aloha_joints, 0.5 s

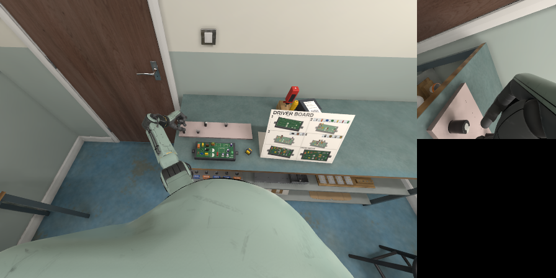R joints -43 33 55 -49 -73 31, 661 309 80, 12 -56 -82, 99 16 4, 5, tips 19 39 148, 21 74 150, 8 52 89, -13 49 79. Torso joints 752. Base. Camera 98 17 899, 52 12 -84, 23 -97 0
[-0.746, 0.572, 0.960, -0.863, -1.272, 0.539, 0.05, 0.019, 0.039, 0.148, 0.021, 0.074, 0.150, 0.008, 0.052, 0.089, -0.013, 0.049, 0.079, 0.752, 0.000, 0.000, 0.000]

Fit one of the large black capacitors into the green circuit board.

[-0.753, 0.606, 0.873, -0.874, -1.237, 0.582, 0.04, 0.019, 0.039, 0.148, 0.021, 0.074, 0.150, 0.008, 0.052, 0.089, -0.013, 0.049, 0.079, 0.752, 0.000, 0.000, 0.001]
